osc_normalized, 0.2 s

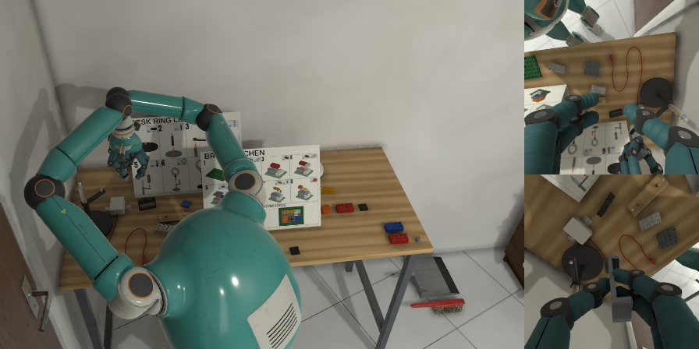R 519 -133 266, -8 20 -98, -100 -5 7, 0, tips 0 -7 145, 12 8 146, -12 8 146. L 373 -54 368, 0 0 -100, 82 57 0, 28, tips 0 23 145, 12 -22 147, -12 -22 147. Base. Camera -603 683 1416, 42 -62 -67, -81 -59 3

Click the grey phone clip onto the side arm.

[0.275, 0.160, -0.032, 0.001, 0.005, -0.046, 1.00, 0.000, 0.000, 0.000, 0.000, 0.000, 0.000, 0.000, 0.000, 0.000, -0.013, -0.002, 0.004, 0.000, 0.000, 0.000, 0.55, 0.000, 0.000, 0.000, 0.000, 0.000, 0.000, 0.000, 0.000, 0.000, 0.000, 0.000, 0.000]
